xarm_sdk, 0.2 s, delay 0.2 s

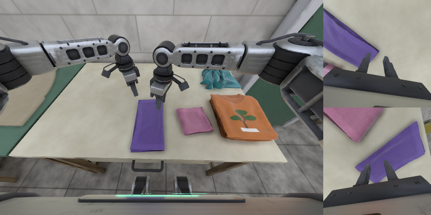R 424 4 872, -7 7 -100, -92 38 9, 39. L 511 136 862, -6 -8 -99, 90 42 -9, 36. Base. Head 0 52. Camera 115 0 1236, 62 0 -79, 0 -100 0
right.set_servo_cartesian([423.9, 4.2, 872.4, 174.7, 1.9, -112.8])
right.set_gripper_position(301)
left.set_servo_cartesian([510.9, 136.2, 862.2, -174.7, 2.5, 115.4])
left.set_gripper_position(281)
base.move(0.0, 0.0, 0.0)
head.move(0.1, 52.0)

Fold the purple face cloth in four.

right.set_servo_cartesian([478.8, -2.6, 859.7, 172.8, 4.4, -97.0])
left.set_servo_cartesian([506.9, 129.5, 854.7, -172.9, 4.9, 100.1])
